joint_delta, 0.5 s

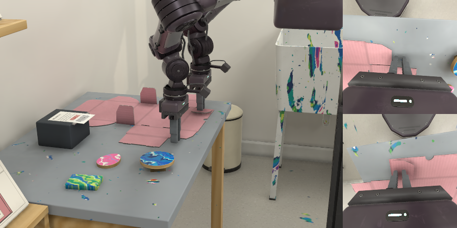R joints 67 28 -102 96 -71 -23 156, 387 -92 20, 0 -3 -100, -2 100 -3, 11. L joints 70 42 -108 101 -64 -22 148, 384 180 13, 0 4 -100, -1 100 4, 11. Torso joints 811. Base. Camera -66 1453 576, 32 -88 -34, -94 -34 -2

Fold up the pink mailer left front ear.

R496497496492505497496501 L517486525527453508546501 B500500500
